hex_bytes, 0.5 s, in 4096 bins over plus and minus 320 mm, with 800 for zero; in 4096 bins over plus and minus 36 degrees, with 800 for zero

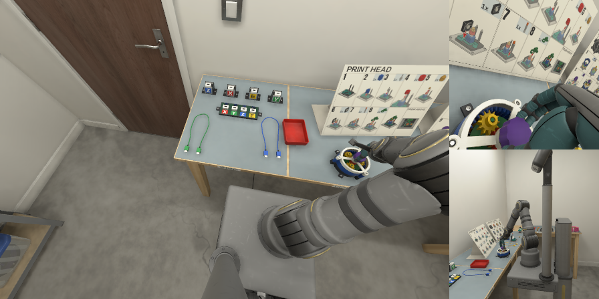R 528 599 287, 0 100 0, 78 0 63, 34, tips 13 15 104, 18 61 105, 4 62 105. Base. Camera 686, 0 89 47, 100 0 0

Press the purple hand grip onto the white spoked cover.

7FA7FF7FC8008008008817FF7C180780382D8067FF81B804800800800
